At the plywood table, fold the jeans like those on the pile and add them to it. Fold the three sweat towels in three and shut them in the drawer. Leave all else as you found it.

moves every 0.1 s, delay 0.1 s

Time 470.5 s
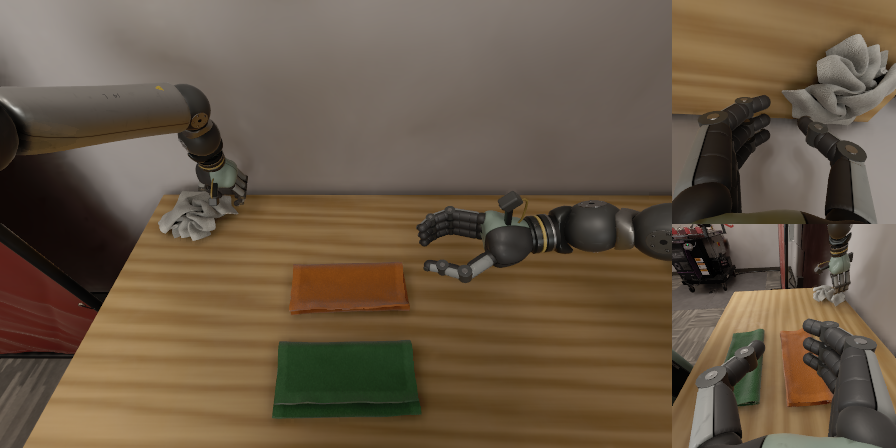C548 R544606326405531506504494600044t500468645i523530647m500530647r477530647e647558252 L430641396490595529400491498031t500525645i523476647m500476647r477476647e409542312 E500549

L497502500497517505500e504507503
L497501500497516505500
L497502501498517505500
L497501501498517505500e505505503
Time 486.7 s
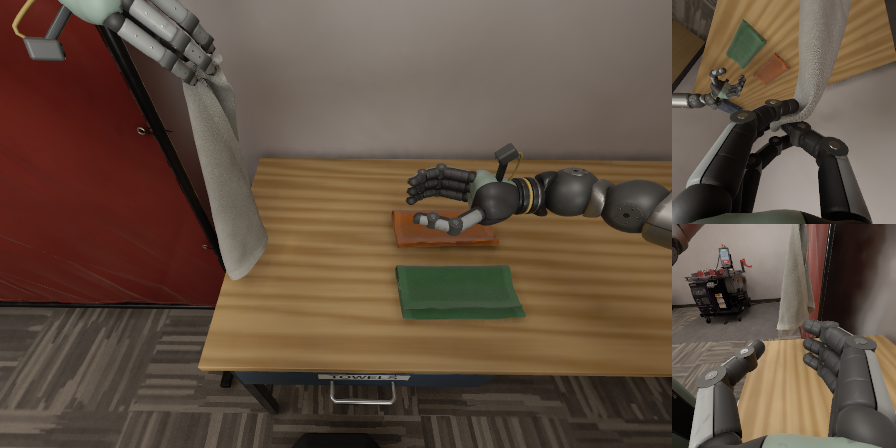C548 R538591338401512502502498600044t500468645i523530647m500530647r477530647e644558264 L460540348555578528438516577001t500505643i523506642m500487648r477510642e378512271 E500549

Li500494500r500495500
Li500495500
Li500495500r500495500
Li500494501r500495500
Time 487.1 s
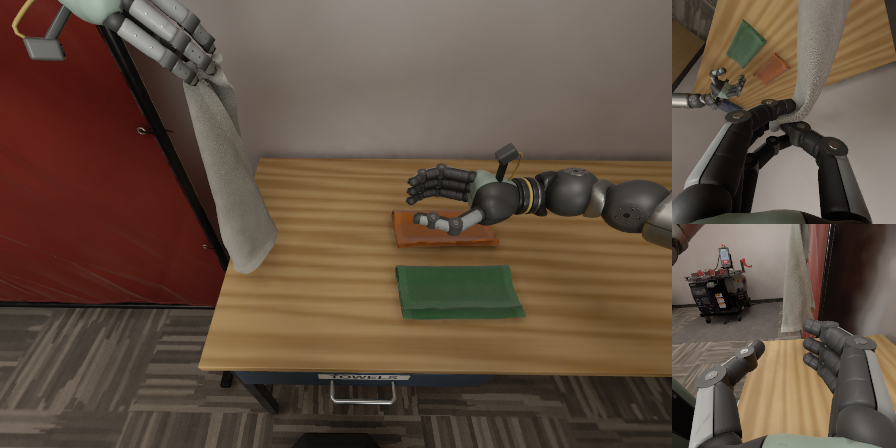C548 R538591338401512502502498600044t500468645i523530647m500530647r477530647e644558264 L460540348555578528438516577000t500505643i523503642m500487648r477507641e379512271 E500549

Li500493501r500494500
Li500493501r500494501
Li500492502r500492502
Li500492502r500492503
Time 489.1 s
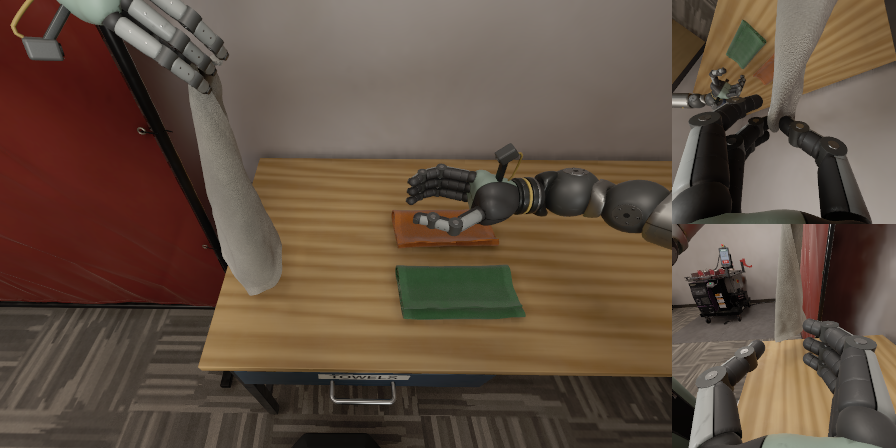C548 R538591338401512502502498600044t500468645i523530647m500530647r477530647e644558264 L460540348555578528438516577000t500503642i523467647m500486648r477476647e378512271 E500549

hold
hold
hold
hold
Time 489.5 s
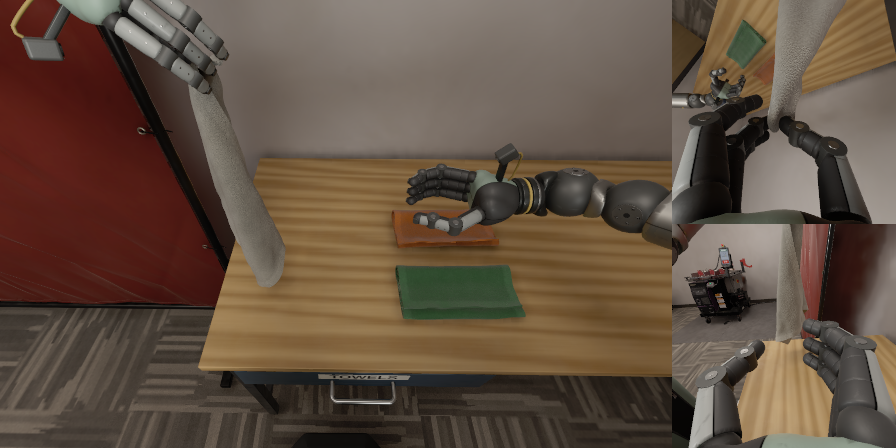C548 R538591338401512502502498600044t500468645i523530647m500530647r477530647e644558264 L460540348555578528438516577000t500503642i523467647m500486648r477476647e378512271 E500549

hold
hold
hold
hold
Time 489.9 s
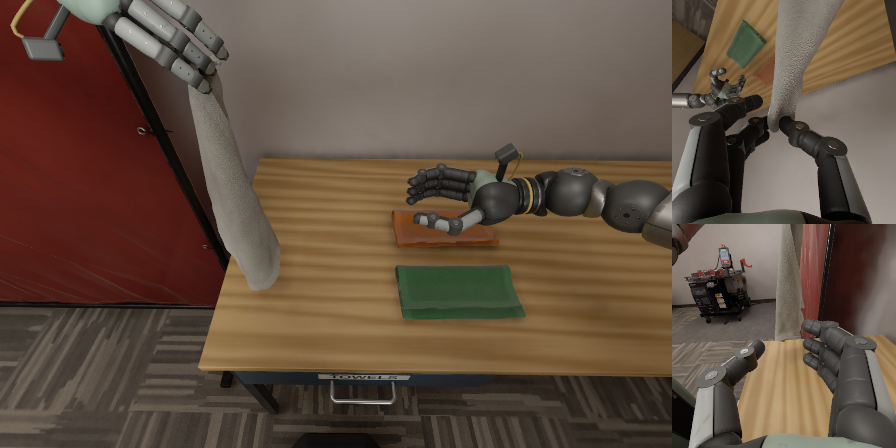C548 R538591338401512502502498600044t500468645i523530647m500530647r477530647e644558264 L460540348555578528438516577000t500503642i523467647m500486648r477476647e378512271 E500549

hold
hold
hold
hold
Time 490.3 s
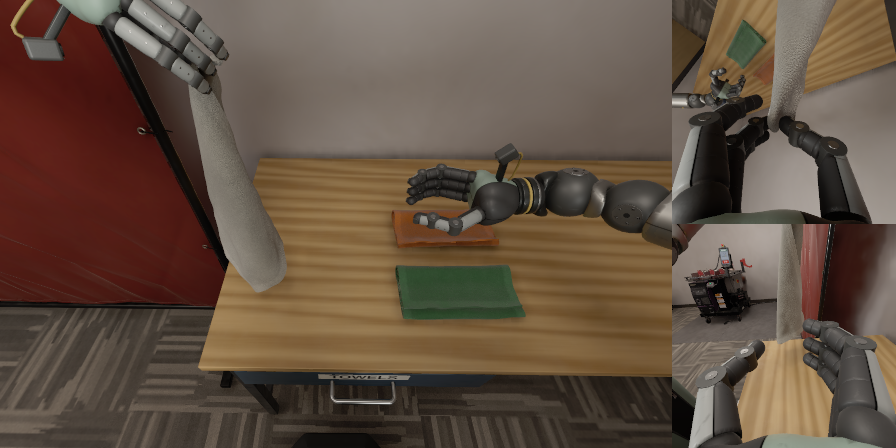C548 R538591338401512502502498600044t500468645i523530647m500530647r477530647e644558264 L460540348555578528438516577000t500503642i523467647m500486648r477476647e378512271 E500549

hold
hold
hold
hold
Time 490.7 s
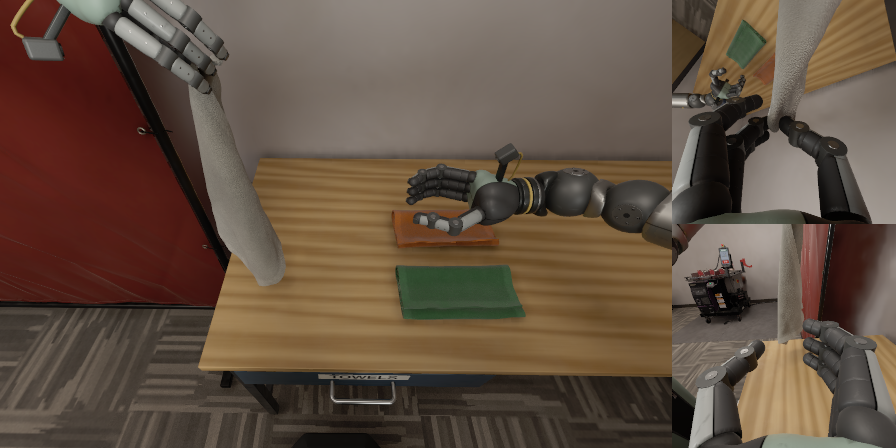C548 R538591338401512502502498600044t500468645i523530647m500530647r477530647e644558264 L460540348555578528438516577000t500503642i523467647m500486648r477476647e378512271 E500549

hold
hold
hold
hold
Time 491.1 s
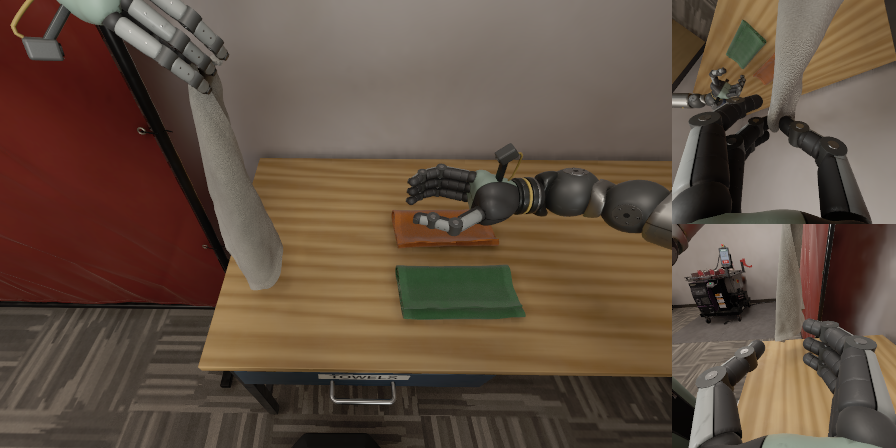C548 R538591338401512502502498600044t500468645i523530647m500530647r477530647e644558264 L460540348555578528438516577000t500503642i523467647m500486648r477476647e378512271 E500549

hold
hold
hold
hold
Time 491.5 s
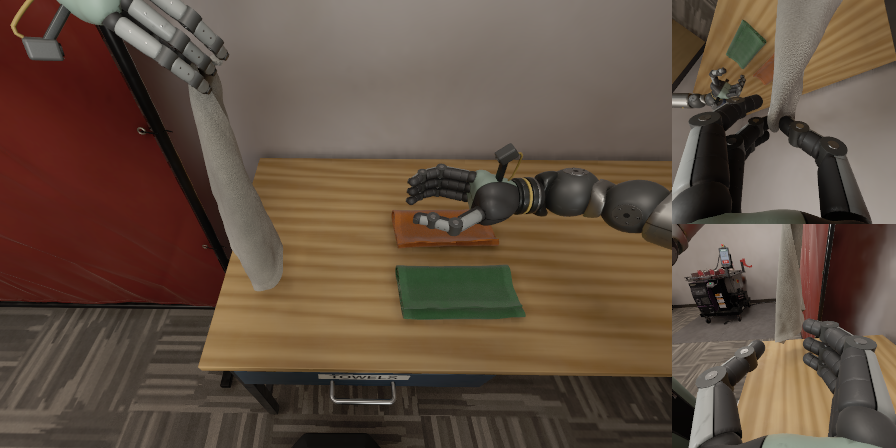C548 R538591338401512502502498600044t500468645i523530647m500530647r477530647e644558264 L460540348555578528438516577000t500503642i523467647m500486648r477476647e378512271 E500549

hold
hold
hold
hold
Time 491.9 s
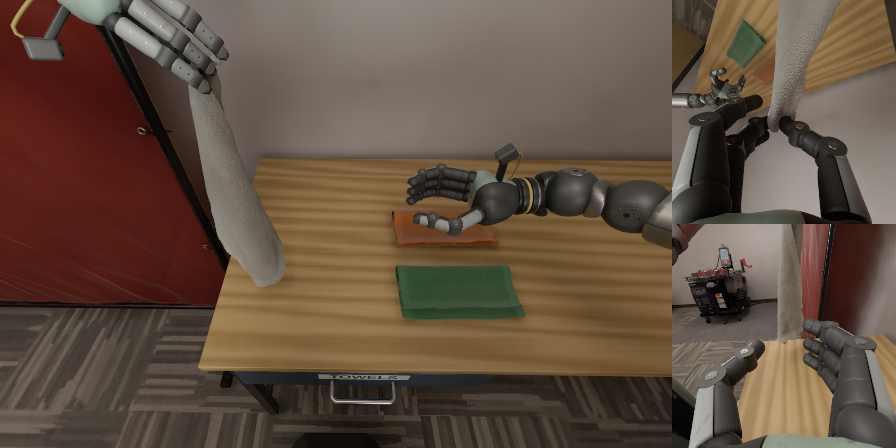C548 R538591338401512502502498600044t500468645i523530647m500530647r477530647e644558264 L460540348555578528438516577000t500503642i523467647m500486648r477476647e378512271 E500549

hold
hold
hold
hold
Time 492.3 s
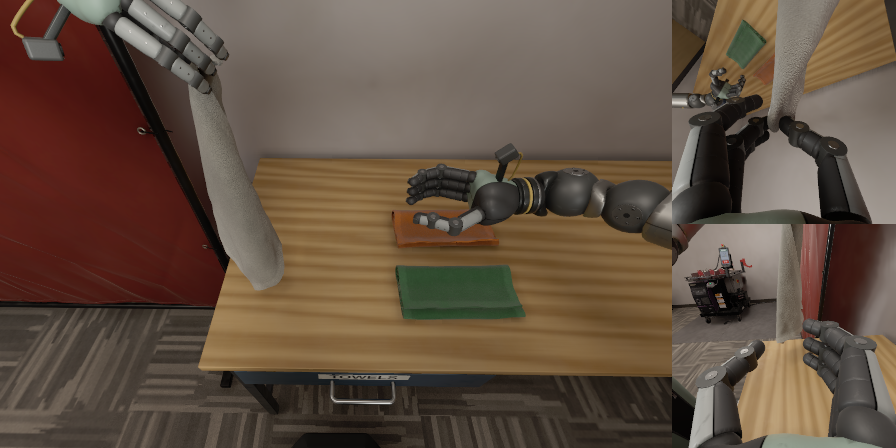C548 R538591338401512502502498600044t500468645i523530647m500530647r477530647e644558264 L460540348555578528438516577000t500503642i523467647m500486648r477476647e378512271 E500549

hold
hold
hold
L500499498498497499500
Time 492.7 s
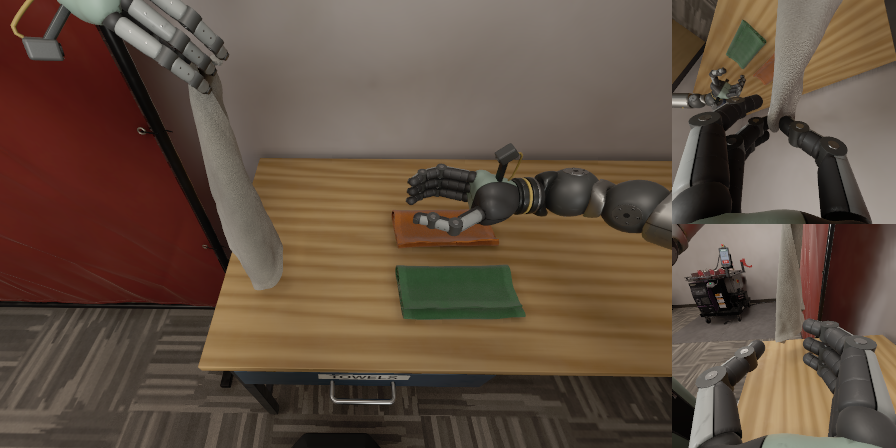C548 R538591338401512502502498600044t500468645i523530647m500530647r477530647e644558264 L460540348555578528438516577000t500503642i523467647m500486648r477476647e378512271 E500549

L500499498496494498500
L500499498493491496500
L501499499491488495500
L501498499491486495500
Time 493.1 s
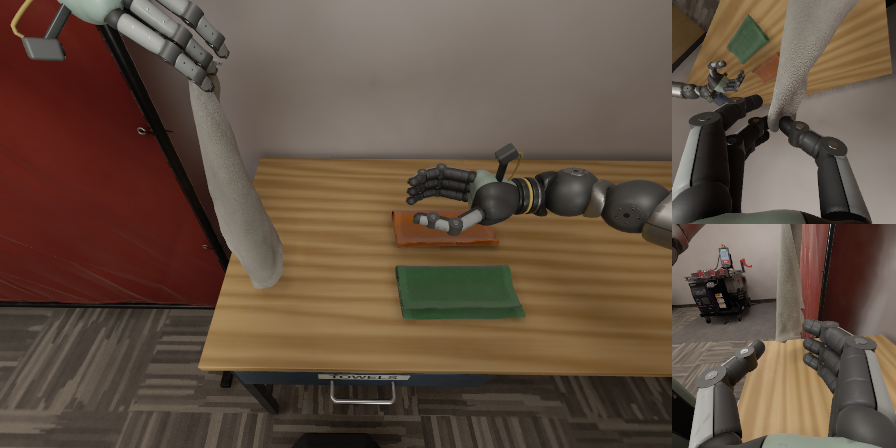C548 R538591338401512502502498600044t500468645i523530647m500530647r477530647e644558264 L460540348556578528431525568000t500503642i523467647m500486648r477476647e378512271 E500549

L500498498491486496500
L500499498490487495500
L501499498490487495500
L500499499490487495500
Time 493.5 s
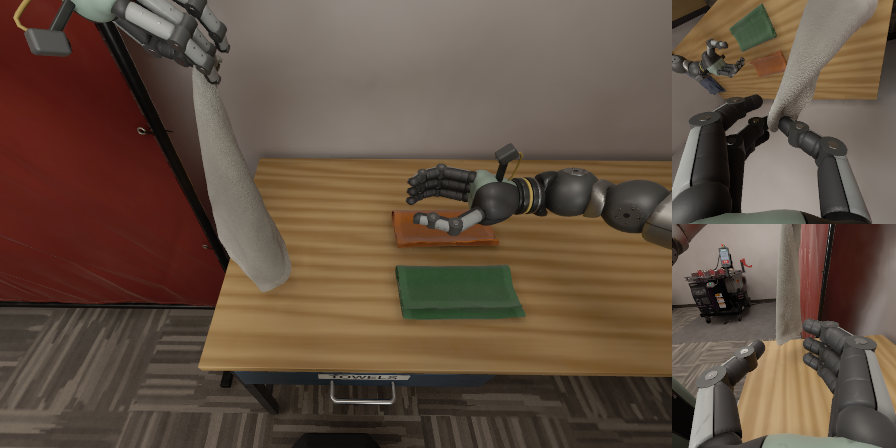C548 R538591338401512502502498600044t500468645i523530647m500530647r477530647e644558264 L461539348556578528421539547000t500502641i523467647m500486648r477476647e378513272 E500549

L500498499491487495500
L501499498491487495500
L501499498490486495500
L500499498490487495500
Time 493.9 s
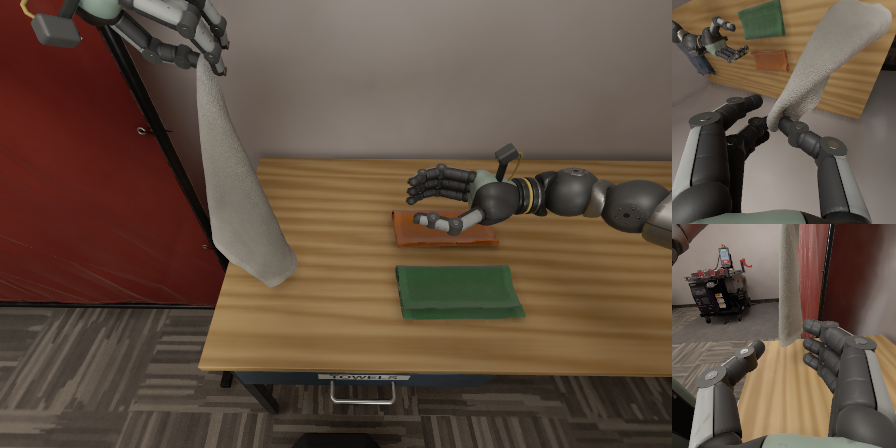C548 R538591338401512502502498600044t500468645i523530647m500530647r477530647e644558264 L461539348556578528417551524000t500502641i523467647m500486648r477476647e379514273 E500549

L500499498491487495500e502498501
L501499499491487496500
L501498498491487496500
L501499498490486495500
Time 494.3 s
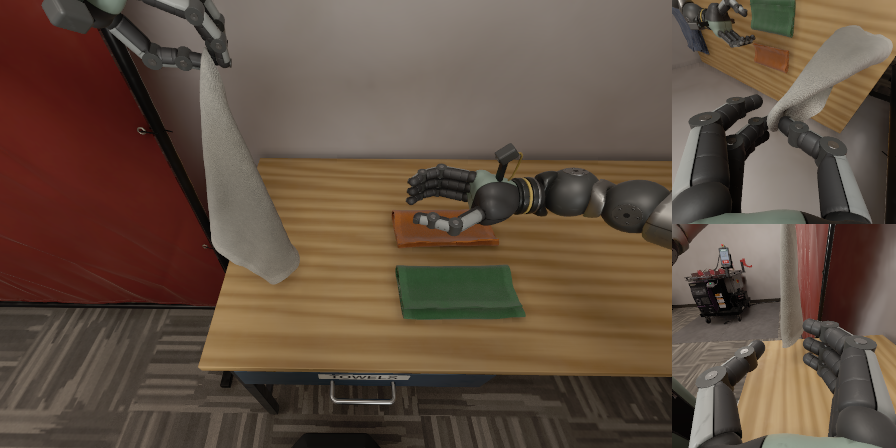C548 R538591338401512502502498600044t500468645i523530647m500530647r477530647e644558264 L462539348556578527419558499000t500502641i523467647m500486648r477476647e379514273 E500549

L500499499491486495500
L500500499491487495500
L500500499490487495500
L500499499490487495500
